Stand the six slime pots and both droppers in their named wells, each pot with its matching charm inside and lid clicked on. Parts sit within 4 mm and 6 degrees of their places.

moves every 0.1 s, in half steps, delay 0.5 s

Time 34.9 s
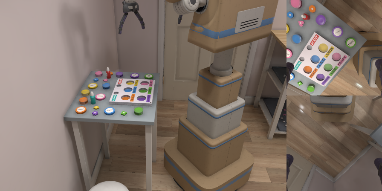C533 R568614639500600500415500447126t500426646i500574647e615538663 L483614599500600500585500553126t500575646i500426647e498517551

L490496487501494502500
L479496474500490504500e502498488
L467498460500486506500e503496481
L457498446502480510500e506494472
L448500430500474511500e507496463
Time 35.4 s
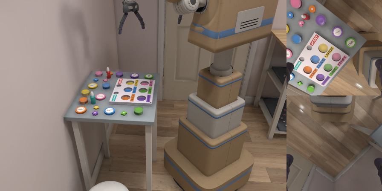C533 R568614639500600500415500447126t500426646i500574647e615537663 L483614599500600500585500553126t500575646i500426647e498516551

L447502416500470511500e509498458
L445504401501466513500e512500448
L454508389501464513500e511504442
L462516377502462510500e512508439
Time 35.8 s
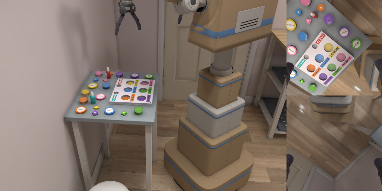C533 R568614639500600500415500447126t500426646i500574647e614537663 L477614593497600500580502560126t500575646i500426647e499516548

L473524369501460508500e513512436
L489532369500458504500e513518436
L504542369501458502500e513524435
L518550377502458499500e515530434
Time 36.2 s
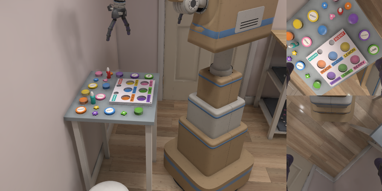C533 R568614639500600500415500447126t500426646i500574647e615537663 L464616572488599500562508578126t500575646i500426647e502515534

L532558386504458499500e513536436
L543564399505460496500e512540439
L553566412504462494500e510542444
L558566429503466492500e509544451
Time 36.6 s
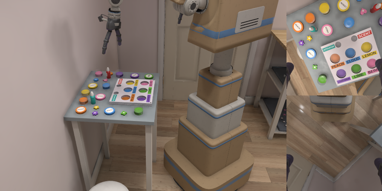C533 R568614639500600500415500447126t500426646i500574647e615537663 L460622548486599498539508592126t500575646i500426647e505518523

L562566441503468490500e506546457
L559560455503474490500e505542464
L559554464503478490500e504538468
L554544474501482493500e503534475
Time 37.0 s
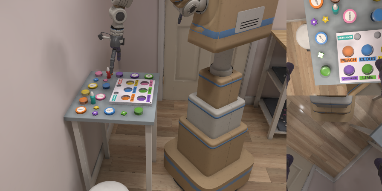C533 R568614639500600500415500447126t500426646i500574647e615537663 L466635526488599498512503599126t500575646i500426647e509524509

L543532483501486493500e501526482
L534524488500490496500e501522487
L520514492
L512504497499498498500
